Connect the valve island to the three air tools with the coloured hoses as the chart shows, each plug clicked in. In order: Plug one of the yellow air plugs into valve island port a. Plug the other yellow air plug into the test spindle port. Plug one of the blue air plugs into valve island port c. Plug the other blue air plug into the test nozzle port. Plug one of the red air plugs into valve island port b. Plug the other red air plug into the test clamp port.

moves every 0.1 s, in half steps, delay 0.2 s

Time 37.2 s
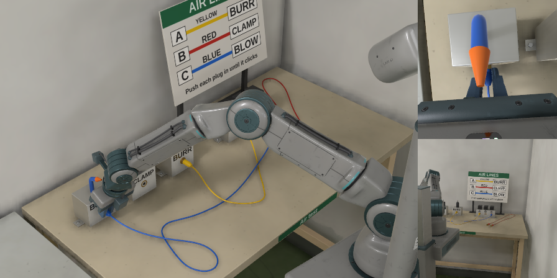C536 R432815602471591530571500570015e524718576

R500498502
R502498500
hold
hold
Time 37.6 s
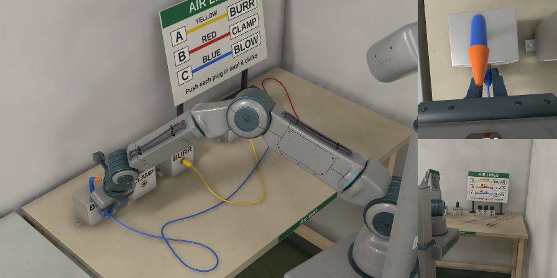C536 R432815602470591530571500570015e525717575

R502498502500500500517
hold
hold
hold
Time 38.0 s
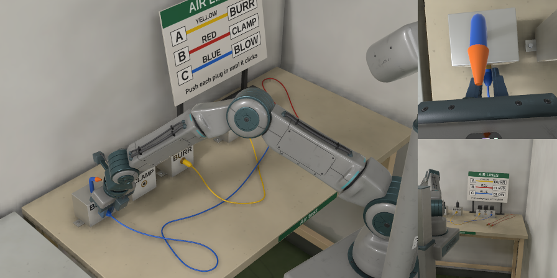C536 R432815602470591530571500570032e525717576

R503494495
R509484494
R528470496500496500500
R554458504500490500500
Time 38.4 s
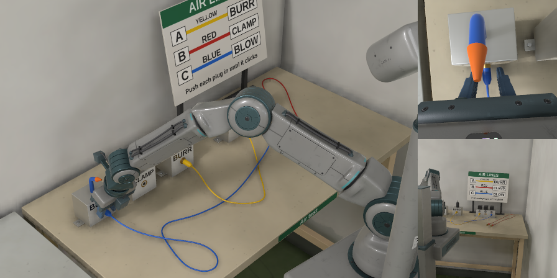C536 R433813601470591530571500570032e526715575

R580458519500480500500e568424530
R600470533500468498500e585428550
R611484546500456498500e598442570
R612492552497446497500
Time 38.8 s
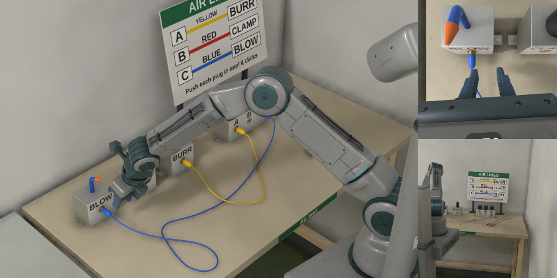C536 R449805604466591526560500580032e539700580

R611496555497440497500
R610498559499440496500
R608500561499440496500
R607502564499440496500
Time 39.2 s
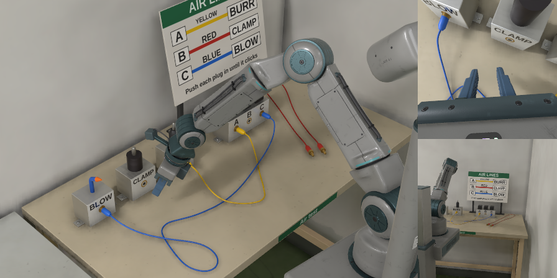C536 R473804616461591509522500598032e564695601

R607502566499438496500e642566601
R607502566499438496500
R606504568499440496500
R605504566499440496500
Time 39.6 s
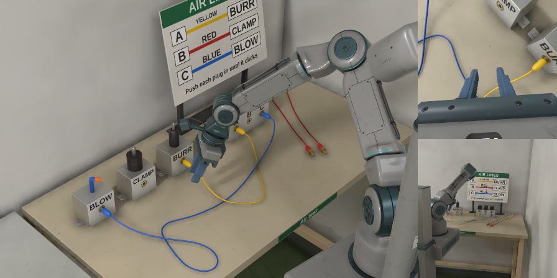C536 R499804631464593489471500596032e594707621

R605506566499440496500
R605506566500442498500e575562524
R603506565502442498500e561556517
R605508566502440498500e548548512
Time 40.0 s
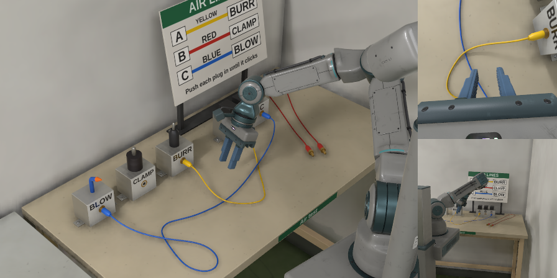C536 R520805644472593477436500577032e614720629

R605508566502440498500e537538508
R605510566503440497500e528534508
R605512566503440497500e524530505
R603514567503440497500e517528504
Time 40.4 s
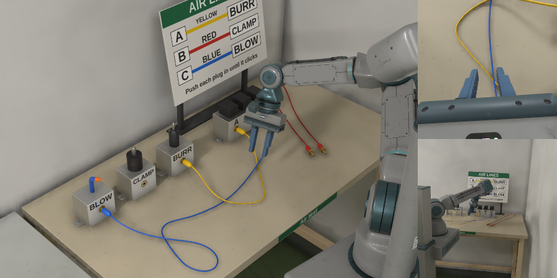C536 R543806658485594468409500541032e623729630

R603516565503442497500e515528505
R603516563503442497500e515524503
R593518557503448497500
R577516548504458499500
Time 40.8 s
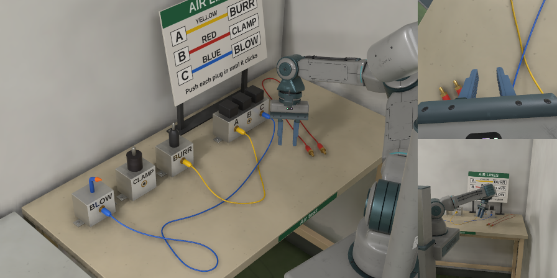C536 R566810671500594467400500498032e627736631

R557514534502468500500
R535510521502478500500
R519506510502488498500
R507502505
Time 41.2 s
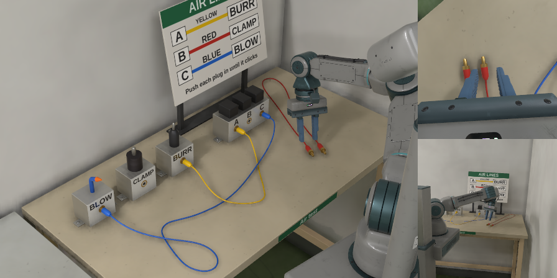C536 R579813679508595470404500472032e629738631

R500500502
hold
hold
R498510498
R495520497500502502500
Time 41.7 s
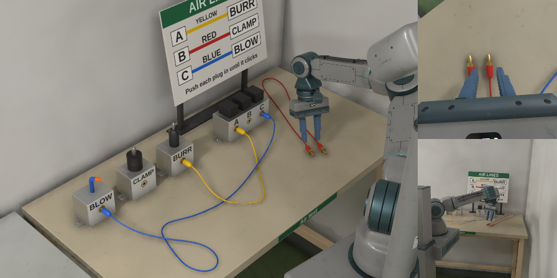C536 R580813679510595470404501471032e629738631

R495530497
R495534497500502502500e505524503
R497534497
R500528500
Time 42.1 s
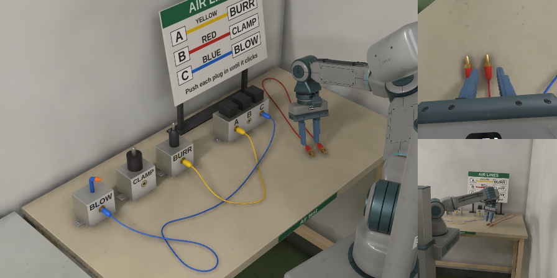C536 R579818679508595470404500472032e629741632

R500518500
R498510500
hold
R500502500
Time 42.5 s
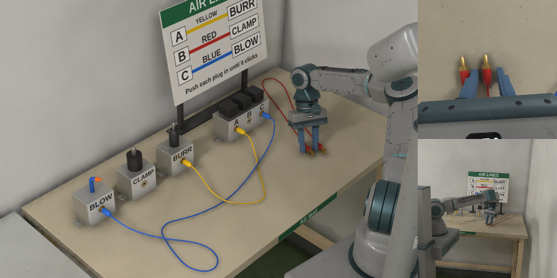C536 R579823679508595470404499473032e629744632

R500502500500500500468
hold
hold
hold
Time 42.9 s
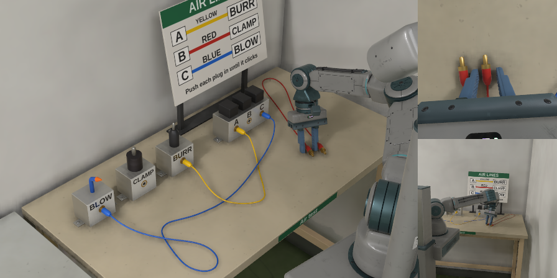C536 R578823679508595470404500473014e629744632

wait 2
R500492500
R500480500500502500500
R496464501500510500500
R490456502500518500500
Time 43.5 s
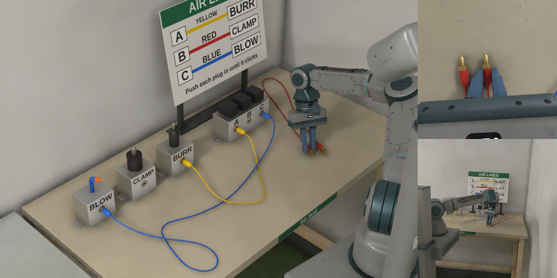C536 R578820679508595470403500474014e629742632

R483454508500536500500
R476458510500552500500e499484496
R468468511500566500500e502492498
R462480513500576500500e503490495
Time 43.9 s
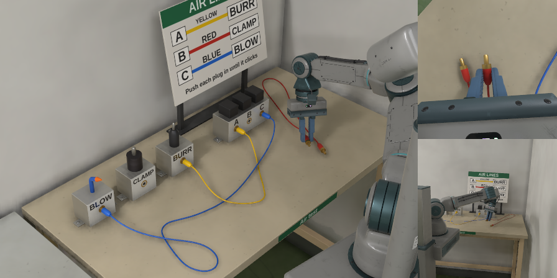C536 R575812680500595469400500499014e629738631

R460490513502578502500e505490497
R460496513502578502500
R460502513500580500500
R460506513500580500500
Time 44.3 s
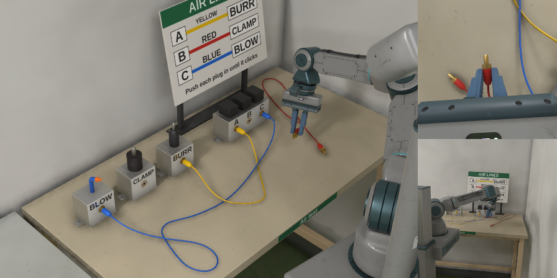C536 R566809683483595475416500554014e630736631

R460508515500580500500e505482493
R465508516500580500500e501480494
R466508520502578500500e492474494
R466510520502578500500
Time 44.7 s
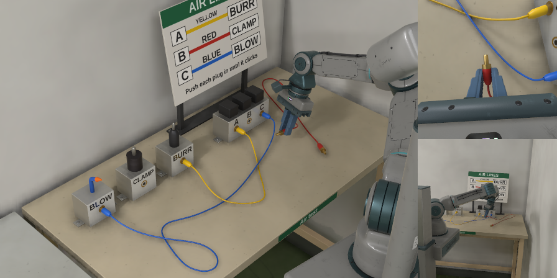C536 R558811687473595488462501593014e630731629

R466510520500580502500
R466508522500580502500
R468508524500578500500
R470508523500574500500
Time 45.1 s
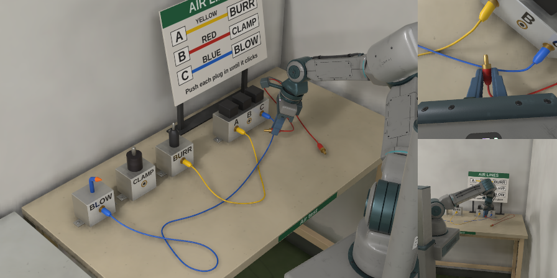C536 R550813692471595508528500596014e623724628

R476506522502564500500e446474496
R481504517500552500500
R488504511500534500500
R492500508500520500500
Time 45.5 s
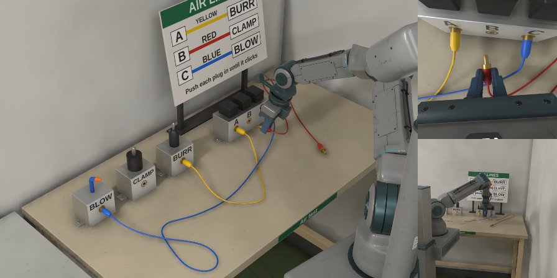C536 R545815696478596519564500577014e612718628

R497500503500510500500
hold
hold
hold
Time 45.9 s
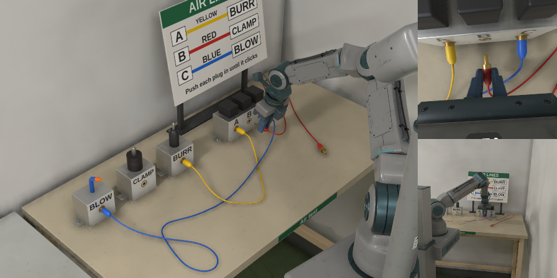C536 R544815697479596521571500570014e608717627

R497500505
R492500512
R487500515
R487500515
R487500513
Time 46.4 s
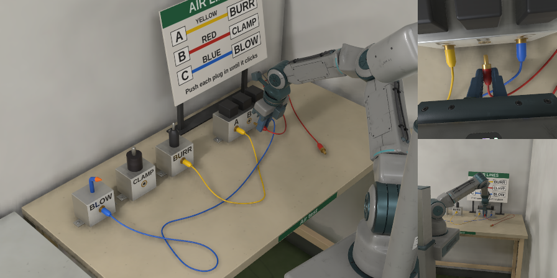C536 R543815699479596521571500570014e607719628

R490502510
R490502510
R490502510
R488500511
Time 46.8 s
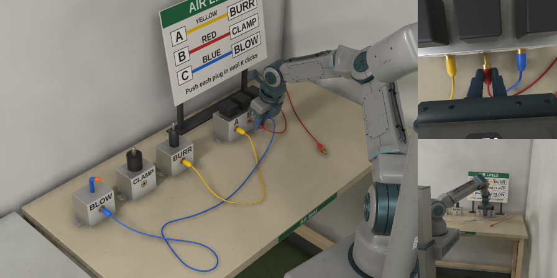C536 R540815702479596521571500570014e605721629

R488498511
R487500515
R485500516
R485500516
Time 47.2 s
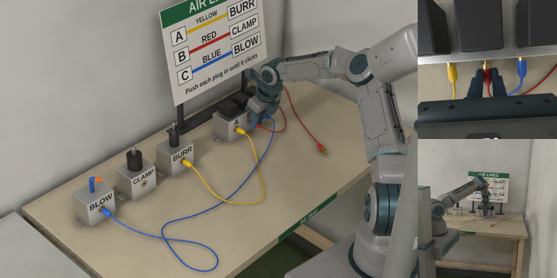C536 R538815704480596520571500570014e602724630

R484500518
hold
R491500512
hold
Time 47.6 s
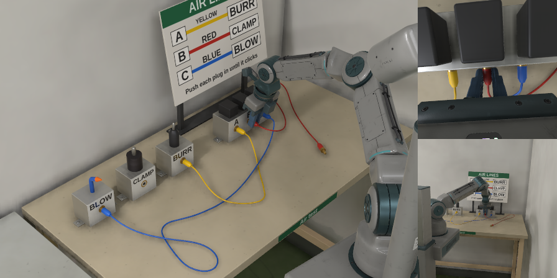C536 R537815705480596519571500570014e600725631

hold
R495500507
R501500504
R502500502
R502500500
R502500500
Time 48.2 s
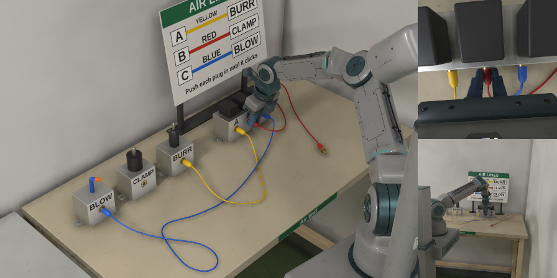C536 R537815705480596520571500570014e601724631

hold
hold
R502500498500500500518
R504500499
R502498500
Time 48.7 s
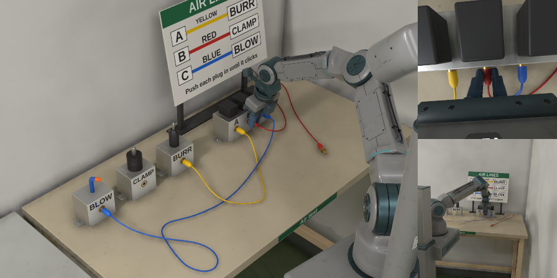C536 R537815705479596521571500570014e601724630

hold
R500494498
R501486496
R508474492500496500500
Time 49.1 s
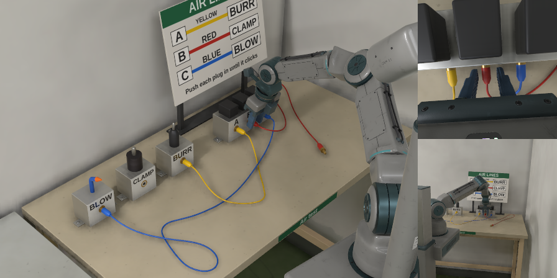C536 R538815705480596521571500570032e602723630

R519462485500488500500
R530460479500472500500
R539466475500454500500e566492493
R545476473500440498500e575510497
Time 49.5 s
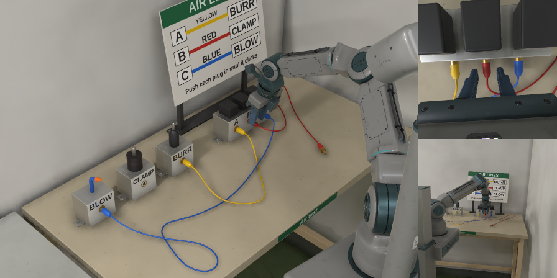C536 R541808701477596519563500577032e608718628

R551486474500430498500
R551494474498422500500
R550498476498420500500
R550502478500420500500
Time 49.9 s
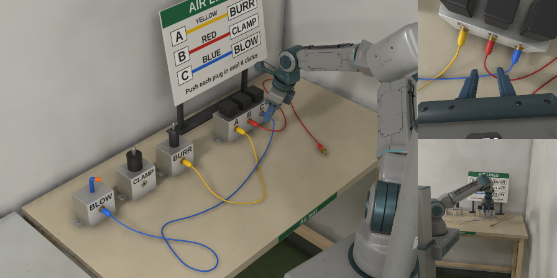C536 R551804696472596508525499597032e623722628

R550504478500420500500
R553504480498422500500e524538507
R551506480498422498500e516536507
R553510482500420498500
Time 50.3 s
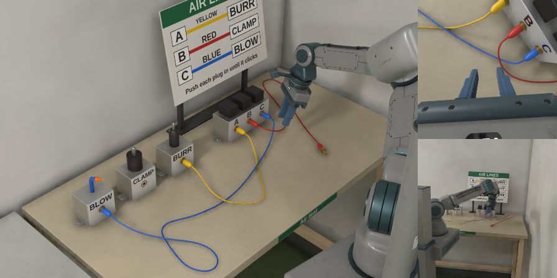C536 R562804691472596490465499594032e630730629

R551510482500420500500
R551512480498420500500
R551516482498420498500
R547518483500422498500e505518503
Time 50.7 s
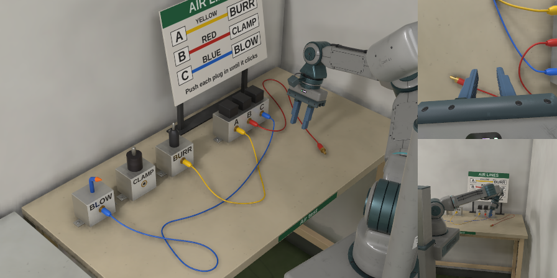C536 R573806687482595476418500558032e632735630

R545520483500424498500
R544522484498432500500
R534520488500442500500
R524516490500456498500
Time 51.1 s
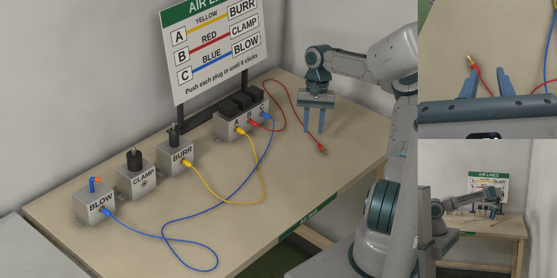C536 R584810683499595469400500503032e633738630

R513510493500472498500
R505504497500486500500
R504500499
hold
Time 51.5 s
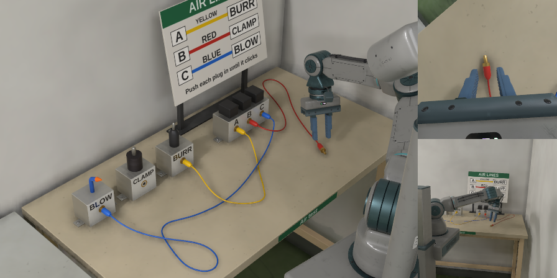C536 R588814681508595470403500474032e634738630

hold
hold
R498510500
R498522500
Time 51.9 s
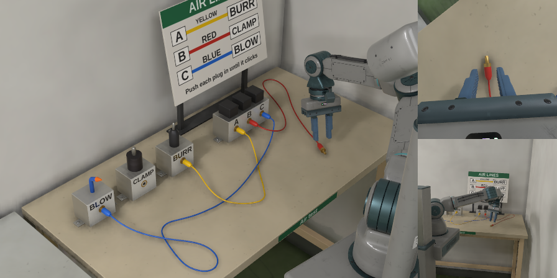C536 R588814681508595470404500474032e634738630

R498530500500498500500e501522504
R498534500
R500532500
R500524500
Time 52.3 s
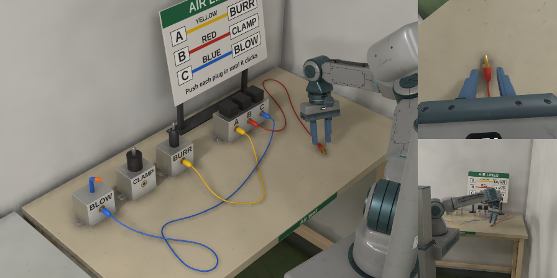C536 R588819681509595470404500473032e634742631

R500518500
R500510500
R500504500
R500504500500500500468
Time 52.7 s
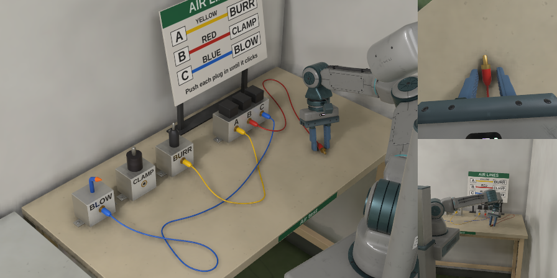C536 R588823681508595470404500473032e634744631

hold
hold
hold
hold
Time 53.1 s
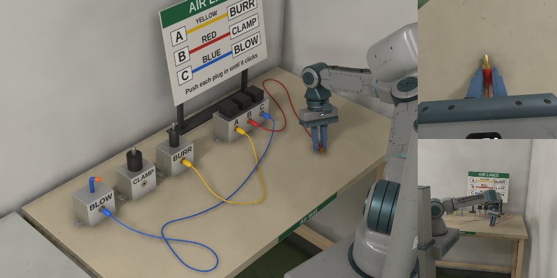C536 R587823681508595470404500472014e633744631

hold
R502490500
R495476497500502498500
R472458484500508500500
R448448469500516500500e495470495
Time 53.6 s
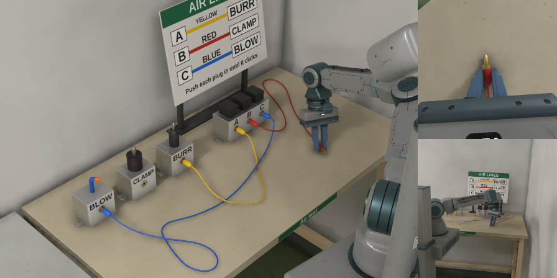C536 R588821681508595470404500473014e633742631

R424452456500532500500e491470496
R406466446500548500500e487472497
R396478440500560502500e487472497
R393488436500568502500e489474496
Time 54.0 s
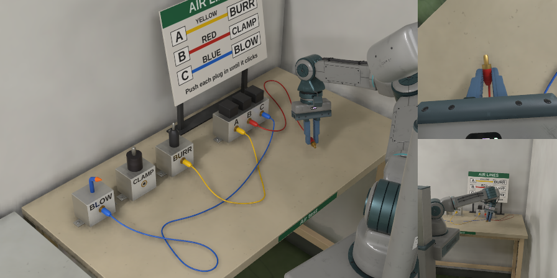C536 R575812674503595470400501491014e631735630

R395494434500572502500e488470494
R395496434500572502500e480466494
R397498433500572500500e472462494
R397500433500572500500e461456492
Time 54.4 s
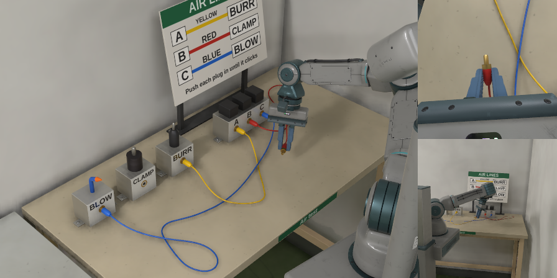C536 R549810658486595474412500547014e628728629

R395502434500570502500e449450491
R395504434500570502500e433444486
R395504436500572502500e416436480
R396504438502572502500e397432470
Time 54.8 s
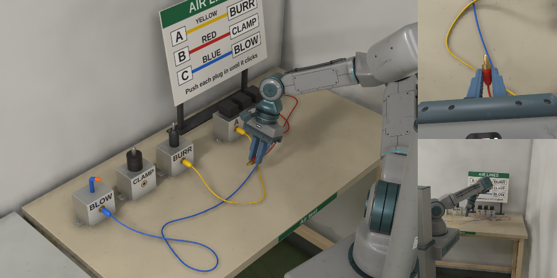C536 R529810646476596483442501582014e616718627

R394504438502572500500
R392506441500572500500
R391508445500572502500
R392508451500572502500
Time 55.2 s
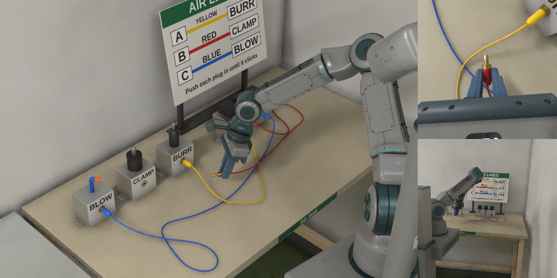C536 R506811632471596498493500600014e590703618

R390508457500570500500e362488427
R392510465500568500500e376508434
R407510478500558502500e397520445
R426508488502546502500e421526461
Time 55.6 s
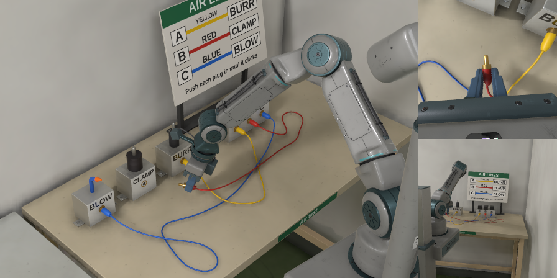C536 R482814622474596513545500590014e560700603

R448506497500532500500e447524475
R469506501500520500500e468518487
R486502501
hold
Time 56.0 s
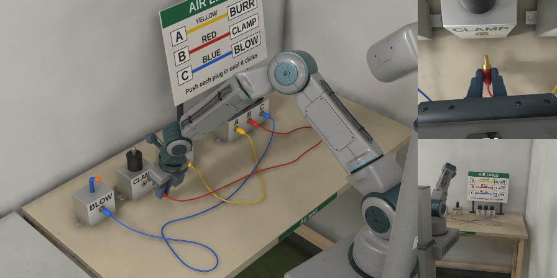C536 R467816620480596520570500572014e547705597

hold
hold
R497498505
R492496510498500500500
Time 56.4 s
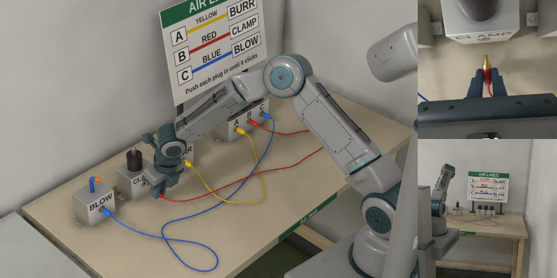C536 R466816620480596521571500570014e547705597

R489498513
R487498513
R488498511
R488500511
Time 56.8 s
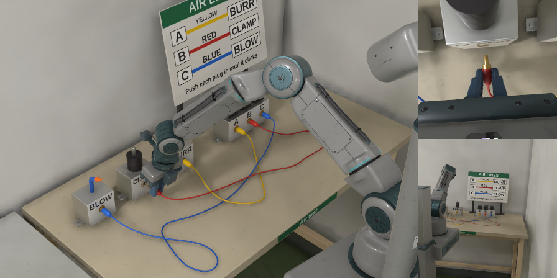C536 R464815623480596520571500570014e546708599

R490502510
R490502509
R490500510
R489498513
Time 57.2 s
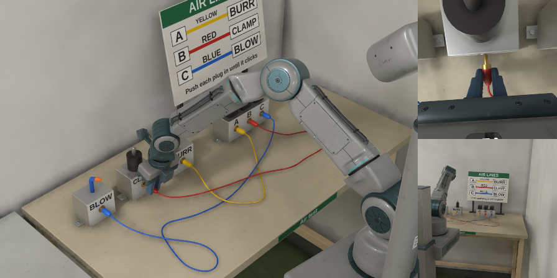C536 R461816625480596520571500570014e545710599

R487500515
R485500516
R487500515
R484500518
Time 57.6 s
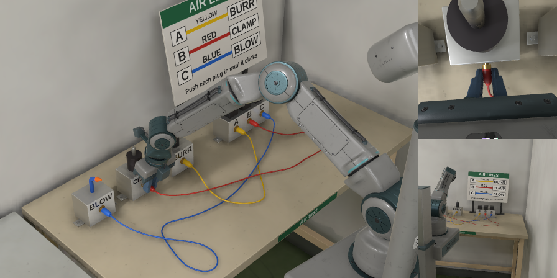C536 R459815627480596520571500570014e544712600

hold
hold
R495500505
R498500502
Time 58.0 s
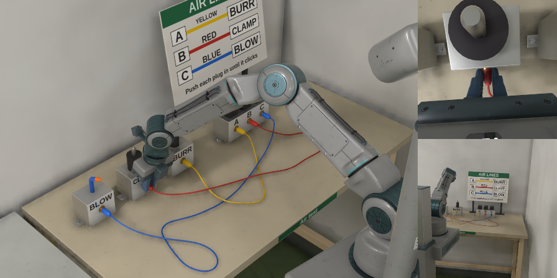C536 R459815628481596519571500570014e544714601

R502500500
hold
R504498499
hold
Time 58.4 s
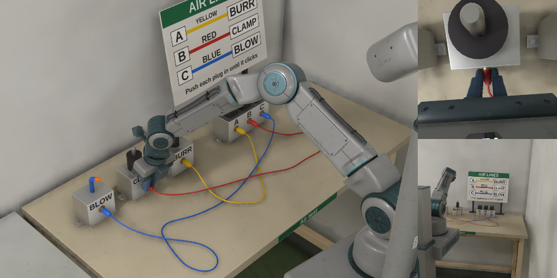C536 R459815628480596520571500570014e544712600

hold
R504498499500500498518
hold
hold
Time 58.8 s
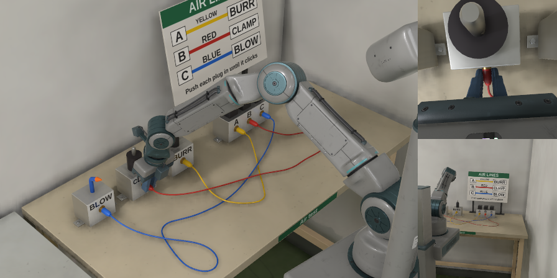C536 R459815628480596520571500570014e544712600

R500500500
R502494498
R505480495
R514456489
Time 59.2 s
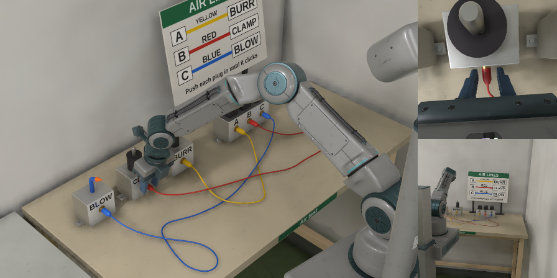C536 R459814627480596520571500570032e544712600

R522432479
R535412465e547432479
R547404452e559420470
R550412452e558424464
